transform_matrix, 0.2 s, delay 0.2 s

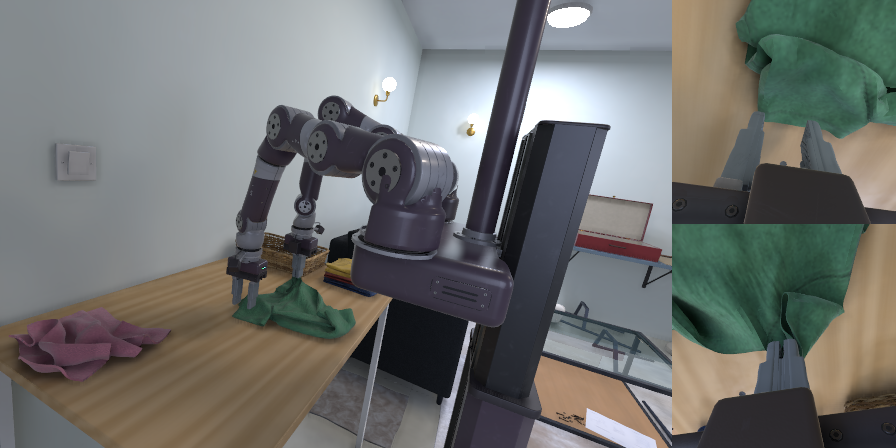R 424 -198 95, 1 -5 -100, 100 -2 1, 2. L 475 -6 51, 0 -1 -100, -99 -11 0, 36. Base. Camera -33 670 463, 37 -91 -19, -91 -40 14
right matrix: 0.017 1.000 0.008 0.424 0.998 -0.017 -0.053 -0.198 -0.053 0.009 -0.999 0.095; gripper: 0.002
left matrix: 0.107 -0.994 0.001 0.475 -0.994 -0.107 -0.007 -0.006 0.007 0.000 -1.000 0.051; gripper: 0.036
base: 0.000 0.000 0.000

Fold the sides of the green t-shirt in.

right matrix: 0.033 0.999 0.007 0.423 0.999 -0.032 -0.019 -0.200 -0.019 0.008 -1.000 0.094; gripper: 0.003
left matrix: 0.036 -0.999 0.002 0.474 -0.999 -0.036 -0.001 -0.009 0.001 -0.002 -1.000 0.021
